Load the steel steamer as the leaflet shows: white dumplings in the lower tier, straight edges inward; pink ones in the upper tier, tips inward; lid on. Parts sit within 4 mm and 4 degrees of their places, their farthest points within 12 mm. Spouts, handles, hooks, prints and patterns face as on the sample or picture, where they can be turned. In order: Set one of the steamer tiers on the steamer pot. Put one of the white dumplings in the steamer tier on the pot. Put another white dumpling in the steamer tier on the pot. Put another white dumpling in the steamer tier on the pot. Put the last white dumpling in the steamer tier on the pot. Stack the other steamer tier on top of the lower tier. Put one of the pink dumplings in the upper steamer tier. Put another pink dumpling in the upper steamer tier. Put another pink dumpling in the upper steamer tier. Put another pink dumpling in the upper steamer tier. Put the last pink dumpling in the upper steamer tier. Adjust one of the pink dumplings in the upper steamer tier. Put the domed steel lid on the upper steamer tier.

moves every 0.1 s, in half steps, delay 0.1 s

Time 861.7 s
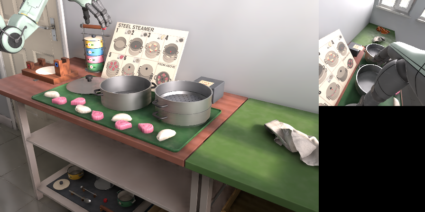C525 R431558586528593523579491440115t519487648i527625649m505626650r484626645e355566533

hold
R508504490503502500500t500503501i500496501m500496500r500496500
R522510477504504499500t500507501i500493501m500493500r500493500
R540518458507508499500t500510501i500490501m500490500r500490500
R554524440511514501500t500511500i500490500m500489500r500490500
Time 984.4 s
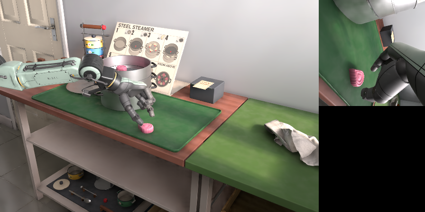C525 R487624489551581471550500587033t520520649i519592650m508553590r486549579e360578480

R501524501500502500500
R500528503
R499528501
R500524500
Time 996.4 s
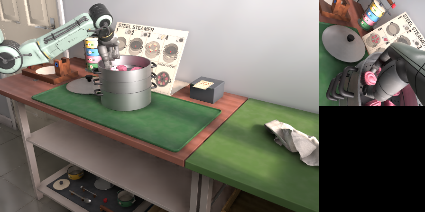C525 R446600552510599501494500600020t520528648i520583650m508553579r486550571e370572497

R501508501
R501512501t500508499i500492498r500501498
R499512501
R499510501
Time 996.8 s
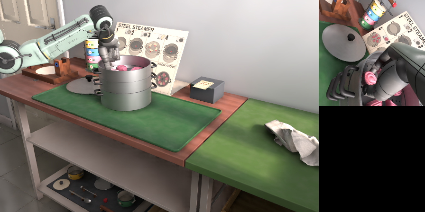C525 R446602552510599501494500600019t520529649i520582650m508554576r486551568e370572497

R500504500
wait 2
Rt500504499i500497499
Rt500499500i500501500
hold
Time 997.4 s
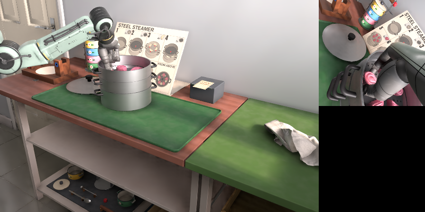C525 R446603553510599501494500600019t520530649i520582650m508554576r486551567e370573497

Rt500499500
Rt500499500i500501500
Rt500499500
Rt500495500i499505500m500500501r500500501
Rt500492500i500508500m500499506r500498506
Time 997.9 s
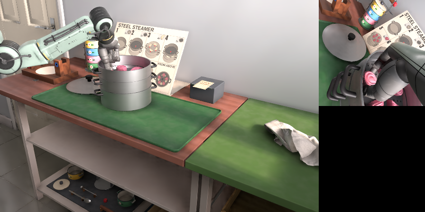C525 R446603553510599501494500600023t520527649i520584650m508554576r486551567e370573497

Ri500507500m500500507r500497508
Rt500496500m500500507r500497508
Rm500500507r500499506
Rm500499506r500500504
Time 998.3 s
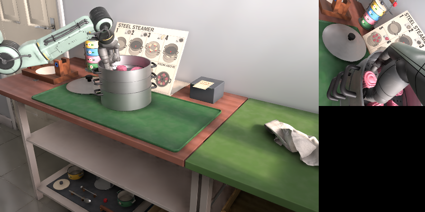C525 R446603553510599501494500600033t519520649i520592650m508553584r486548576e370573497

Rr500501503
Rm500500502
hold
hold
R500490500
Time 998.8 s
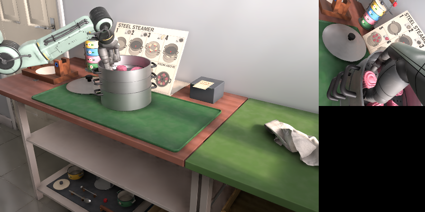C525 R446603553510599501494500600033t519520649i520592650m508552589r486549579e370573497

R500470500
R497450503500494494500
R491432505501486486500
R479436519502480479500
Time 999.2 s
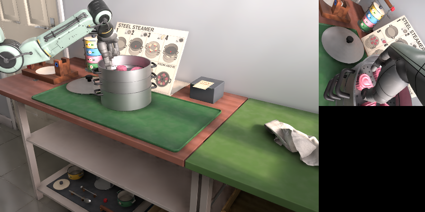C525 R446595553514599502491500600033t519520649i520592650m508552589r486549580e371572497

R463458539503478476500
R446482557504476475500
R440494568507476475500
R439508569508476476500
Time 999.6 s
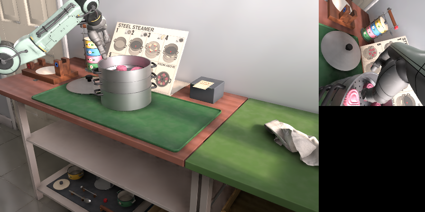C525 R438587563532594508474500596033t519520649i520592650m508552589r486549580e366574500

R442522567508474476500
R445538561511474476500
R449552554514476477500
R454564550514476477500
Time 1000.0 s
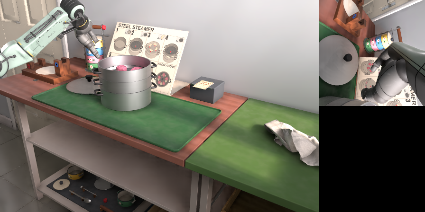C525 R425592578546586522456500590033t519520649i520592650m508552589r486549580e354579500

R457574547514476477500
R461578543515476478500
R463576539515476481500
R469564531513480485500
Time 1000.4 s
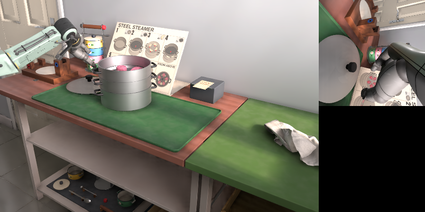C525 R416608589554574539440501580033t519520649i520592650m508552589r486549580e342582495

R478546523512486489500
R488528514507492493500
hold
R500502500
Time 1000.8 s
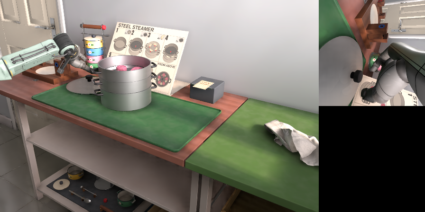C525 R412616594555567549433500574033t519520649i520592650m508552589r486549580e337583492

hold
hold
R500512500t500501500
R500524500
R500530500
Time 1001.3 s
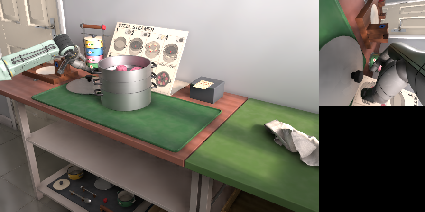C525 R412617594555567549433500574033t519520649i520592650m508552589r486549580e337583492

R500532500
R500528500
R500520500
R500512500
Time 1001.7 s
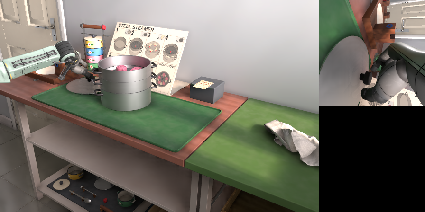C525 R412624594555567549433500574033t519521649i520592650m508552589r486549580e337583492

hold
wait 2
Rt500503500i500497500
Rt500505500i500495500
hold
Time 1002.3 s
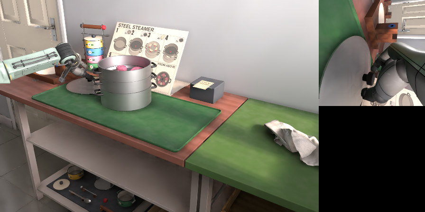C525 R412625594555567549433500574032t519521649i520592650m508552589r486549580e337583492

Rt500504500i500495500
Rt500504500i500495500
Rt500504500i500495500
Rt500504500i500495500
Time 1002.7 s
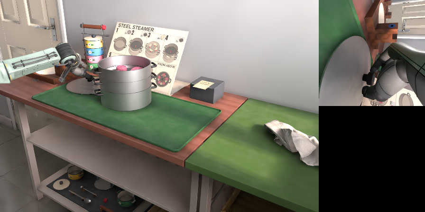C525 R412625594555567549433500574024t520526649i520586650m508552589r486549580e337583492

Rt500504500i500495500
Rt500504500i501495500
Rt500504500i500500499
Rt500505500i500501500
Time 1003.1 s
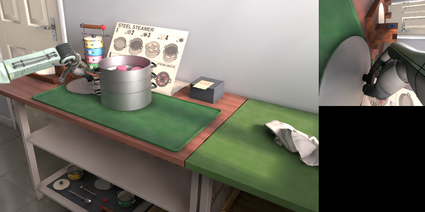C525 R412625594555567549433500574017t520531649i520582650m508552589r486549580e337583492

Rt500504499i500494499
Rt501510497i502486497m500500497r500500497
Rt501516495i503479494m500500496r500500496
R499488501t501518495i503479494
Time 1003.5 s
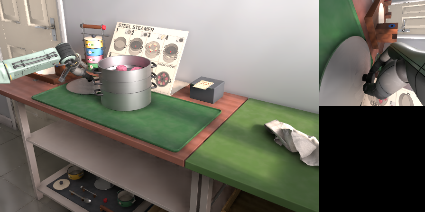C525 R412625594555567549433500574015t520533649i520581650m508553589r486549579e337583492

R500468500i503481495m500500496r500500497
R500440500m500500496r500500497
R500414500m500500496r500500497
R500396500503500500500m500500496r500501497
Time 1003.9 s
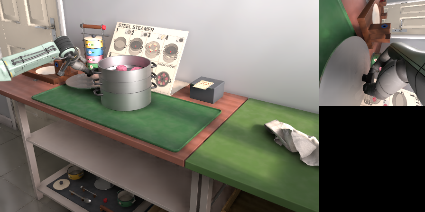C525 R412616594555567549433500574014t520532649i521579650m508553583r486549574e337583492

R500392500m500500496r500501497
R506390497500500500500
R513392491m500500497r500501497
R529404476
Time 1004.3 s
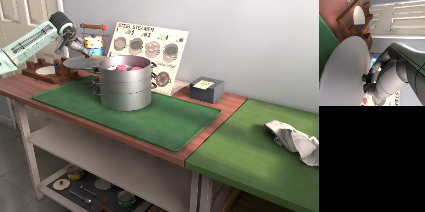C525 R412595594555567550433500574014t520532649i521579650m508553579r486550571e341582495

R552422459t502519495m500501498r500501498
R569448442
R580474433
R585490431
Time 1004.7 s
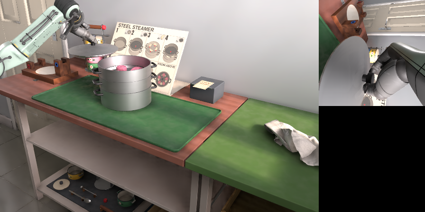C525 R425578583555567550433500574015t520532649i521579650m508554576r486551568e351580498

R585496431
R583498430
R583496428
R580496430
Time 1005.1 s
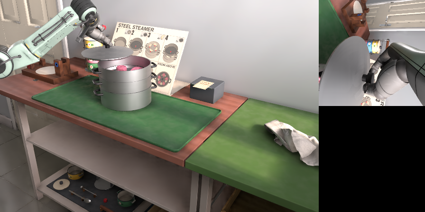C525 R444577568555567550433499574015t520532649i521579650m508554576r486551568e362576495

R577496436
R564496445
R546496461
R525498477
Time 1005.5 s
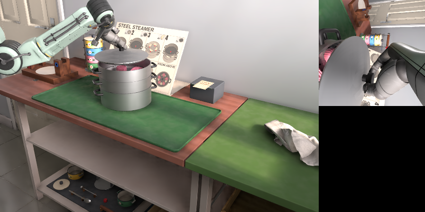C525 R459576554555567550433499574015t520532649i521579650m508554576r486551568e374571491

hold
hold
hold
hold
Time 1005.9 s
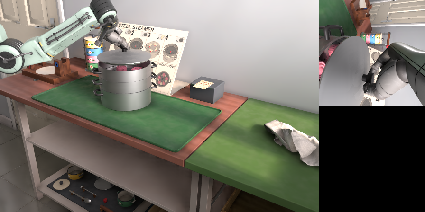C525 R461576553555567550433500574015t520532649i521579650m508554576r486551568e376570491

R500510500
R499522501
R497524503
R499520501
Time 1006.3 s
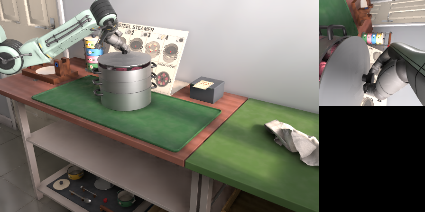C525 R461580553555567550433500574015t520532649i521579650m508554576r486551568e375571490

R500516500
R499512499
R499506499
hold
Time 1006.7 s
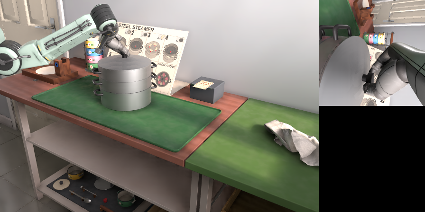C525 R461583553555567550433500574015t520532649i521579650m508554576r486551568e374571490

hold
R500502500t501510498i501491498
Rt500501500i500499500
Rt500499500i500501500
hold
Rt500499500i500501500
hold
Rt501495500i500505500m500500501r500500501
Rt500491499i499509499m500499506r500498505
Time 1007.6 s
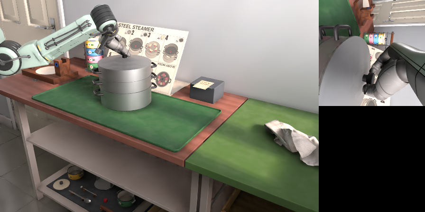C525 R461583553555567550433500574019t520530649i521582650m508554576r486551568e374571490

Rt500489500i499511500m500500507r500497507
Rt499491500i499509500m500500507r500498508
Rt500495500m500500507r500500506
Rm500499506r500500504
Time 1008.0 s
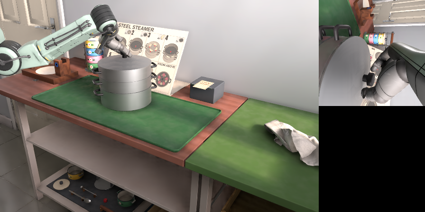C525 R461583553555567550433500574034t519520649i520592650m508553583r486548575e374571490

hold
Rm500500502r500500501
Rr500500501
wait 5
R500490500
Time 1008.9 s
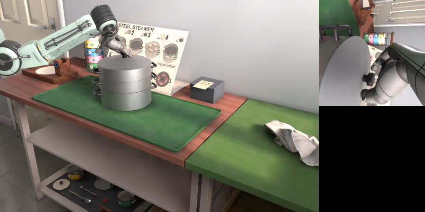C525 R461583553555567550433500574037t520518648i520594650m508553589r487548580e374571490

R500474500
R487460495
R468450483
R448452472
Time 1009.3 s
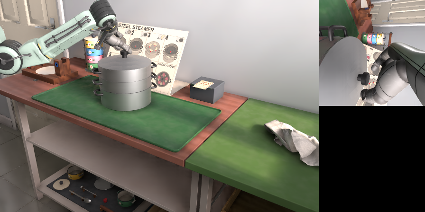C525 R460578553555567550433500574037t520518648i520594650m508553589r487548580e374571490

R431458466
R425466462500500500500
R430470464
R442478472
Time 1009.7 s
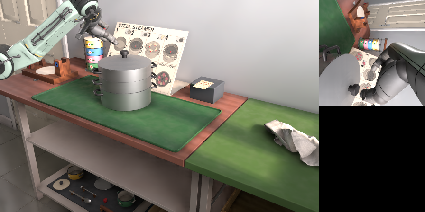C525 R446568545556567549434500575037t520518648i520594650m508553589r487548580e367575487

R460484480
R478492488
hold
hold
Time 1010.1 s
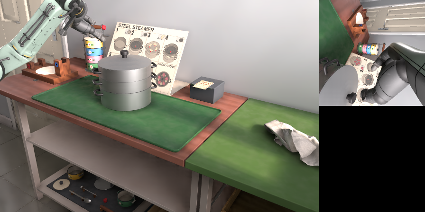C525 R437564540556567549434500575037t520518648i520594650m508553589r487548580e362577485

hold
hold
hold
hold
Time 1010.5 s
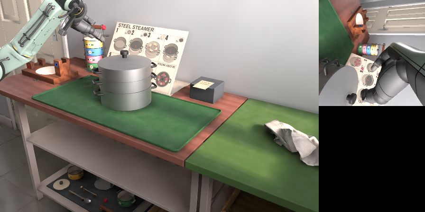C525 R437565540555567550433500575037t520518648i520594650m508553589r487548580e362577485

hold
hold
hold
hold
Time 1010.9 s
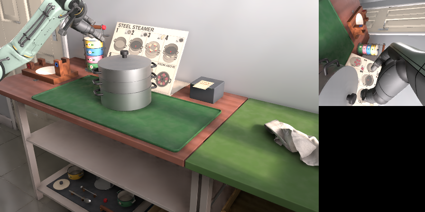C525 R437565540555567550433500575037t520518648i520594650m508553589r487548580e362577485

hold
hold
hold
hold
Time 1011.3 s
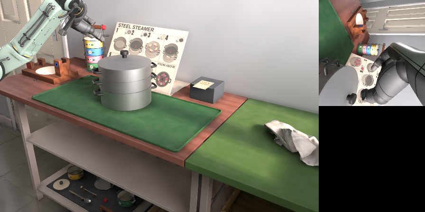C525 R437565540555567550433500575037t520518648i520594650m508553589r487548580e362577485

done
